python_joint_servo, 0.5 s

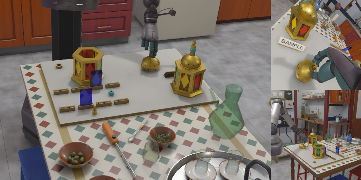R joints -75 52 -21 91 -39 27 99, 414 442 94, 0 0 -100, 100 0 0, 28, tips 15 25 125, 24 68 126, 6 69 125, -10 41 65, -21 39 59. Torso joints 685. Camera 2153 218 1039, -83 8 -55, 4 100 8
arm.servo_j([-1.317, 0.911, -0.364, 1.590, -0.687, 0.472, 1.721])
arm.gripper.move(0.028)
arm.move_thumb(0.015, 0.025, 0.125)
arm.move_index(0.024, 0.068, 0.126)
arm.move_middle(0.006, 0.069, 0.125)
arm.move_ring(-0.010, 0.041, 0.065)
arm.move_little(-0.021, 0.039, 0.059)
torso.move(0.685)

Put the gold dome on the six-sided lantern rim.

arm.servo_j([-1.321, 0.930, -0.369, 1.586, -0.687, 0.461, 1.732])
arm.gripper.move(0.000)
arm.move_thumb(0.015, 0.033, 0.124)
arm.move_index(0.024, 0.054, 0.126)
arm.move_middle(0.006, 0.060, 0.125)
arm.move_little(-0.021, 0.039, 0.058)
